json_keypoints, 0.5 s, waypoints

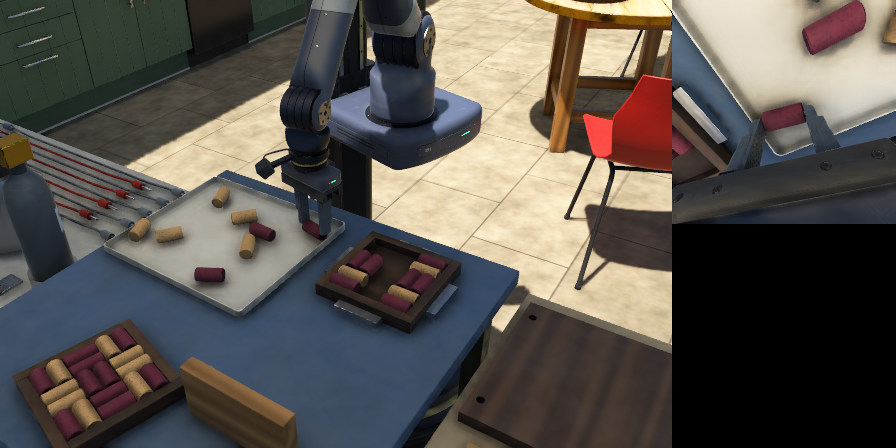R 218 -375 34, 1 1 -100, -100 -8 -1, 47. Base. Camera 1019 -954 692, -65 51 -56, 63 77 -3
{"arm": {"points": [216.4, -376.3, 153.6, 251.0, -372.6, 34.0, 184.2, -377.7, 33.3]}, "base": [0.0, 0.0, 0.000]}

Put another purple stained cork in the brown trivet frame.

{"arm": {"points": [227.2, -371.4, 195.7, 259.2, -367.0, 76.1, 197.4, -373.9, 75.4]}}
